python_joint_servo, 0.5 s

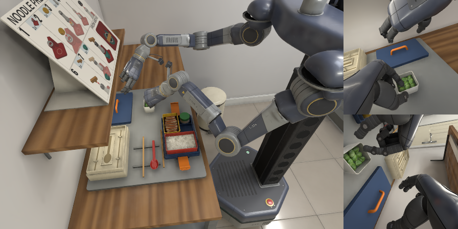R joints 44 67 -66 69 87 -55 -90, 676 -209 946, 67 -4 -74, 7 100 1, 80, tips 15 -1 125, 24 94 126, 7 94 126, -10 41 66, -21 40 59. L joints -15 43 -34 78 10 -72 59, 547 -147 882, 0 -43 -90, -100 0 0, 4, tips 16 -33 124, 16 -61 125, 6 -43 74, -10 -40 66, -22 -39 59. Torso joints 535. Base. Camera 502 597 1534, -3 -70 -72, -99 10 -5
right.servo_j([0.772, 1.177, -1.144, 1.211, 1.522, -0.961, -1.571])
right.gripper.move(0.080)
right.move_thumb(0.015, -0.001, 0.125)
right.move_index(0.024, 0.094, 0.126)
right.move_middle(0.007, 0.094, 0.126)
right.move_ring(-0.010, 0.041, 0.066)
right.move_little(-0.021, 0.040, 0.059)
left.servo_j([-0.256, 0.757, -0.589, 1.359, 0.167, -1.265, 1.028])
left.gripper.move(0.004)
left.move_thumb(0.016, -0.033, 0.124)
left.move_index(0.016, -0.061, 0.125)
left.move_middle(0.006, -0.043, 0.074)
left.move_ring(-0.010, -0.040, 0.066)
left.move_little(-0.022, -0.039, 0.059)
torso.move(0.535)
base.move(0.000, 0.000, 0.000)

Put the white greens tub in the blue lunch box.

right.servo_j([0.762, 1.169, -1.106, 1.156, 1.582, -0.984, -1.732])
right.move_thumb(0.015, 0.000, 0.125)
right.move_middle(0.007, 0.095, 0.126)
right.move_little(-0.022, 0.040, 0.059)
left.servo_j([-0.294, 0.786, -0.584, 1.299, 0.165, -1.236, 1.052])
left.gripper.move(0.009)
left.move_thumb(0.015, -0.030, 0.124)
left.move_index(0.014, -0.064, 0.125)
left.move_ring(-0.010, -0.040, 0.067)
